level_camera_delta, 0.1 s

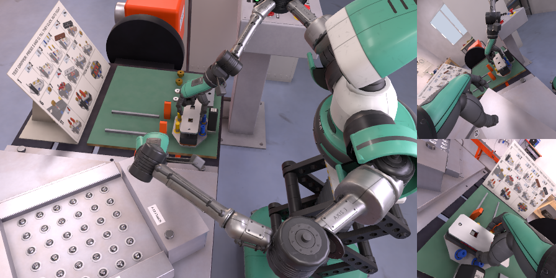R 7 863 924, 1 100 -2, -100 1 7, 34, tips 15 12 124, 15 78 125, 7 45 63, -10 42 56, -22 42 51. L -67 772 637, -1 98 21, 2 21 -98, 67, tips 15 -6 125, 24 -88 126, 6 -88 125, -10 -40 66, -21 -39 59. Base. Camera 951, 5 73 68, 100 -7 0

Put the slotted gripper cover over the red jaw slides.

R500503500500500500485t501515498i501485498m500500500r500500500l500500500 L500500500500500500501t500500500i500500500m500500500r500500500l500500499 B500500500
